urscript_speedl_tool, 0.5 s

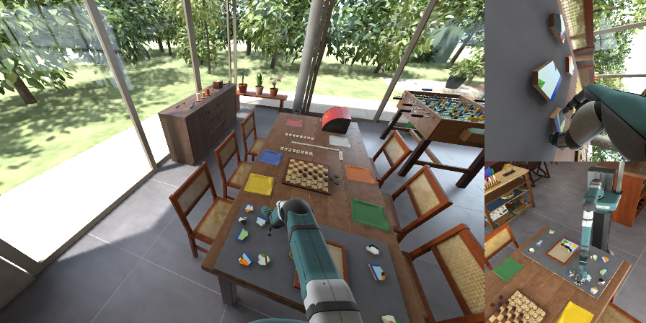R 185 957 702, 47 76 44, -66 -2 75, 28, tips 15 17 124, 15 77 126, 6 43 74. Base. Camera 1744, 0 61 79, 100 0 0

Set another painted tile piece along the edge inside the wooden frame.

speedl(in_tool([-0.027, -0.005, -0.029, 0.05, 0.35, 0.46]), a=5)
rq_move(145)
set_thumb([0.000, -0.017, 0.000])
set_index([0.000, 0.018, 0.000])
set_middle([0.000, 0.000, 0.000])
set_base([0.000, 0.000, 0.000])
